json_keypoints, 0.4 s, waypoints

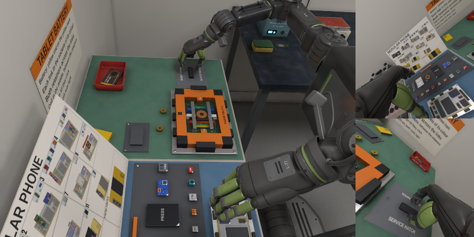R 443 -396 28, 0 0 -100, 100 0 0, 32, tips 15 23 124, 23 70 126, 6 70 125, -10 40 66, -21 39 60. L 408 295 248, 0 0 -100, -100 0 0, 96, tips 15 12 123, 21 -106 124, 4 -106 125, -13 -107 122, -28 -104 102. Base. Camera 575 534 710, -7 -68 -73, -100 3 7
{"right": {"points": [443.4, -396.0, 148.1, 417.6, -396.0, 28.1, 469.3, -396.0, 28.1], "thumb": [15.1, 23.4, 124.1], "index": [23.4, 69.9, 125.6], "middle": [6.1, 70.3, 125.3], "ring": [-9.7, 40.0, 66.1], "little": [-21.3, 38.9, 59.8]}, "left": {"points": [408.4, 295.2, 368.3, 350.4, 295.0, 248.3, 466.4, 294.9, 248.3], "thumb": [15.1, 12.0, 123.1], "index": [21.1, -105.7, 124.2], "middle": [4.0, -106.2, 125.3], "ring": [-12.5, -106.9, 121.5], "little": [-28.1, -104.4, 102.2]}, "base": [0.0, 0.0, 0.000]}

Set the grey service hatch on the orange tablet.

{"right": {"points": [442.8, -395.1, 128.1, 416.9, -395.4, 8.1, 468.7, -394.6, 8.1], "thumb": [14.6, 23.6, 124.4], "index": [23.3, 70.2, 125.1], "middle": [6.1, 70.5, 125.4], "ring": [-10.0, 40.1, 66.4], "little": [-21.1, 38.9, 60.0]}, "left": {"points": [408.3, 295.2, 368.3, 350.3, 294.9, 248.3, 466.3, 294.9, 248.3]}}
